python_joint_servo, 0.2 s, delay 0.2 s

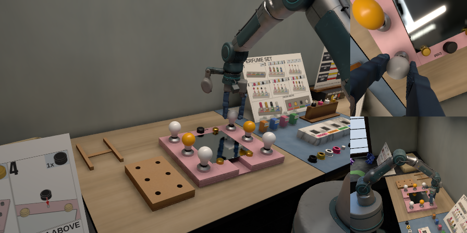R joints 6 44 85 0 51 34, 652 -61 87, -1 1 -100, 64 77 0, 41. Torso joints 114. Base. Camera -196 572 514, 83 -40 -39, -42 -91 4
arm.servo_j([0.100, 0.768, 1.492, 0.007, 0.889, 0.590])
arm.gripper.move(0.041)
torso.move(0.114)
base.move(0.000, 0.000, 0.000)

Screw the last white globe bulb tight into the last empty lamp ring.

arm.servo_j([0.129, 0.791, 1.454, 0.005, 0.895, 1.558])
arm.gripper.move(0.031)
